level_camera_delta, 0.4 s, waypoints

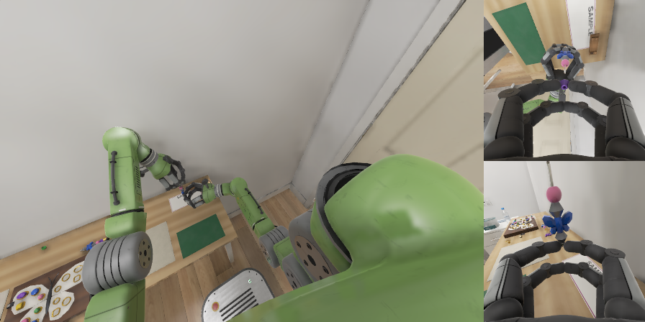R -267 691 363, -98 16 -10, -9 10 99, 3, tips 18 -12 131, 18 7 131, -18 6 130, -18 -6 130. L -248 551 367, 37 92 9, -25 0 97, 9, tips 18 12 131, 18 -13 131, -18 -5 131, -18 6 131. Base. Camera 802, 0 76 65, 100 0 0

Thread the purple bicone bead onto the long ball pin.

R500500500500500500497t500509494i499486491m500489494r500512493 L495510498500500500491t500492495i500515491m500513492r500487492 B500500500
